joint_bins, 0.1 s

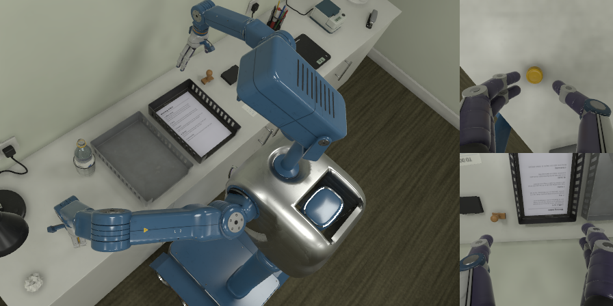R joints 133 0 64 0 -69 -90, 660 -225 314, 0 0 -100, 0 100 0, 126, tips 0 -75 146, 12 74 147, -12 74 147. L joints 129 56 93 -59 -36 157, 453 498 47, -1 -1 -100, 89 -45 -1, 47, tips 0 33 146, 12 -31 147, -12 -31 147. Torso joints 784. Camera -5 667 1501, 19 -49 -85, -71 -67 23

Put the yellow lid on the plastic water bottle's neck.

128 128 128 128 128 128 255 128 128 128 128 128 128 128 128 128 120 124 125 136 134 123 95 128 128 128 128 128 128 128 128 128 128
